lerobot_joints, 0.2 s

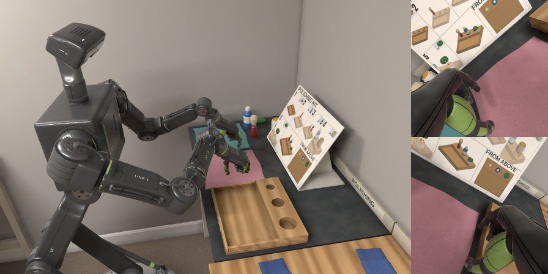R joints 58 -1 -74 79 22 -80 76, 517 127 70, 0 14 -99, 100 2 0, 40, tips 15 9 124, 15 84 125, 6 44 74, -10 40 66, -21 39 60. L joints 17 32 -5 106 27 -81 15, 508 320 70, 1 -1 -100, -100 -4 -1, 40, tips 15 -9 124, 15 -85 126, 6 -44 75, -10 -40 67, -21 -39 60. Torso joints 439. Base. Camera 404 -964 880, 0 86 -51, 100 -3 -7
{"right_j1.pos": 57.9, "right_j2.pos": -1.2, "right_j3.pos": -74.3, "right_j4.pos": 79.1, "right_j5.pos": 21.7, "right_j6.pos": -79.5, "right_j7.pos": 75.6, "right_grip.pos": 42, "right_thumb_x.pos": 14.8, "right_thumb_y.pos": 9.1, "right_thumb_z.pos": 124.3, "right_index_x.pos": 14.8, "right_index_y.pos": 84.5, "right_index_z.pos": 125.4, "right_middle_x.pos": 5.9, "right_middle_y.pos": 43.5, "right_middle_z.pos": 74.4, "right_ring_x.pos": -9.9, "right_ring_y.pos": 40.4, "right_ring_z.pos": 66.1, "right_little_x.pos": -21.4, "right_little_y.pos": 39.4, "right_little_z.pos": 59.6, "left_j1.pos": 17.0, "left_j2.pos": 32.3, "left_j3.pos": -5.5, "left_j4.pos": 106.1, "left_j5.pos": 27.1, "left_j6.pos": -81.0, "left_j7.pos": 15.2, "left_grip.pos": 42, "left_thumb_x.pos": 15.3, "left_thumb_y.pos": -9.1, "left_thumb_z.pos": 124.4, "left_index_x.pos": 15.0, "left_index_y.pos": -84.5, "left_index_z.pos": 125.5, "left_middle_x.pos": 6.4, "left_middle_y.pos": -43.5, "left_middle_z.pos": 74.8, "left_ring_x.pos": -9.8, "left_ring_y.pos": -40.1, "left_ring_z.pos": 66.6, "left_little_x.pos": -21.3, "left_little_y.pos": -39.0, "left_little_z.pos": 59.9, "t1.pos": 439.0, "forward.pos": 0.0, "left.pos": 0.0, "turn_left.pos": 0.0}

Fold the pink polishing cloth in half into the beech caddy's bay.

{"right_j1.pos": 58.6, "right_j2.pos": -1.4, "right_j3.pos": -77.0, "right_j4.pos": 78.1, "right_j5.pos": 22.6, "right_j6.pos": -77.1, "right_j7.pos": 77.2, "right_grip.pos": 42, "right_thumb_x.pos": 14.6, "right_thumb_y.pos": 8.9, "right_thumb_z.pos": 124.3, "right_index_x.pos": 14.7, "right_index_y.pos": 84.7, "right_index_z.pos": 125.3, "right_middle_x.pos": 5.9, "right_middle_y.pos": 43.5, "right_middle_z.pos": 74.0, "right_ring_x.pos": -9.9, "right_ring_y.pos": 40.4, "right_ring_z.pos": 65.7, "right_little_x.pos": -21.0, "right_little_y.pos": 39.6, "right_little_z.pos": 59.7, "left_j1.pos": 15.1, "left_j2.pos": 33.0, "left_j3.pos": -4.5, "left_j4.pos": 106.3, "left_j5.pos": 26.8, "left_j6.pos": -79.8, "left_j7.pos": 15.4, "left_grip.pos": 42, "left_thumb_x.pos": 15.4, "left_thumb_y.pos": -8.7, "left_thumb_z.pos": 124.5, "left_index_x.pos": 15.1, "left_index_y.pos": -84.7, "left_index_z.pos": 125.5, "left_middle_x.pos": 6.0, "left_middle_y.pos": -43.5, "left_middle_z.pos": 74.2, "left_ring_x.pos": -9.9, "left_ring_y.pos": -40.1, "left_ring_z.pos": 66.3, "left_little_x.pos": -21.4, "left_little_y.pos": -39.1, "left_little_z.pos": 59.5, "t1.pos": 439.4, "forward.pos": 0.0, "left.pos": 0.0, "turn_left.pos": 0.0}
